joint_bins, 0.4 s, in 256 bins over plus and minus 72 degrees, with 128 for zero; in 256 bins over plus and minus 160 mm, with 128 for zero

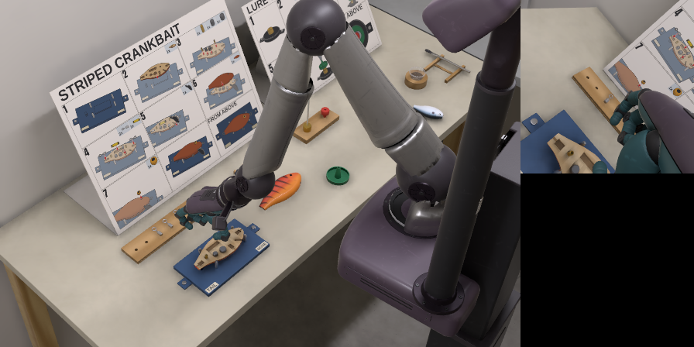R joints -16 41 13 125 37 -28 -28, 453 187 77, 1 -1 -100, 98 20 1, 31, tips 16 15 110, 15 79 112, 6 43 74, -10 40 66, -21 39 60. Torso joints 787. Base. Camera -303 1023 1408, 41 -57 -71, -80 -59 1

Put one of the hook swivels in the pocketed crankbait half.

170 144 157 104 71 163 113 24 129 137 128 129 119 128 128 128 128 128 128 128 128 128 128 128 128 128 128
